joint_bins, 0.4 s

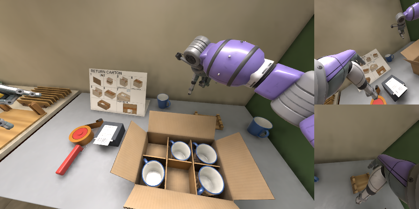R joints 113 21 -82 72 50 -100 92, 645 -134 1044, -1 2 -100, 69 -72 -2, 67, tips 15 -9 124, 15 102 125, 6 43 74, -10 40 66. L joints 103 126 -78 116 145 -42 -46, 339 444 1122, 35 -28 -89, -87 24 -42, 66, tips 15 9 124, 15 -100 126, 6 -43 74, -10 -40 66. Torso joints 447. Base. Head 7 41. Camera 163 11 1339, 75 10 -66, 13 -99 0

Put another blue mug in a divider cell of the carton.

125 151 128 136 126 131 112 188 128 126 127 128 130 127 128 128 128 128 128 128 128 128 128 128 128 128 128 175 128 128 128 128 128 128 128 128 128 128 128 128 128 128 128 128 128 128
